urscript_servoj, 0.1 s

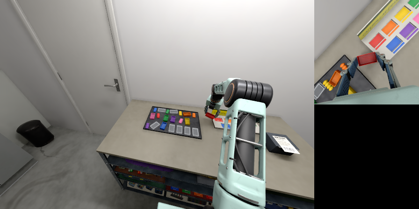R joints 12 50 2 69 -13 43 29, 720 -164 92, 29 -18 -94, -53 -85 0, 66. Torso joints 365. Base. Camera 6 151 666, 79 15 -60, 19 -98 0
servoj([0.2096, 0.8684, 0.0431, 1.2128, -0.2291, 0.7465, 0.5119])
rq_move(132)
set_torso([0.365])
set_base([0.000, 0.000, 0.0000])

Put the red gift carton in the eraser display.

servoj([0.4081, 0.9412, 0.2159, 1.0990, -0.2180, 0.7656, 0.0796])
rq_move(133)
set_base([0.000, 0.000, 0.0001])
